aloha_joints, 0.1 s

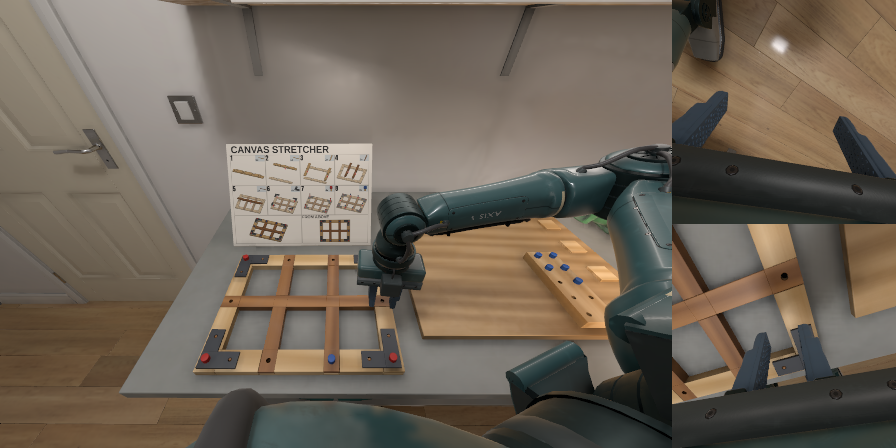R joints 95 59 -107 131 -96 79 98, 332 -210 921, 0 1 -100, -44 -90 0, 30. L joints -15 31 -54 40 -145 8 -154, 21 369 402, 1 -1 -100, -1 100 -1, 110. Torso joints 403. Base. Head -20 39. Camera 110 -29 1342, 73 -27 -63, -34 -94 0
[-0.261, 0.534, -0.944, 0.705, -2.532, 0.135, -2.696, 1.00, 1.663, 1.034, -1.866, 2.295, -1.673, 1.374, 1.715, 0.27, 0.403, 0.000, 0.000, 0.000, -0.350, 0.685]

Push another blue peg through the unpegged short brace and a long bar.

[-0.259, 0.533, -0.948, 0.702, -2.529, 0.133, -2.697, 1.00, 1.692, 1.201, -1.897, 2.266, -1.671, 1.380, 1.520, 0.27, 0.404, 0.000, 0.000, 0.000, -0.347, 0.686]
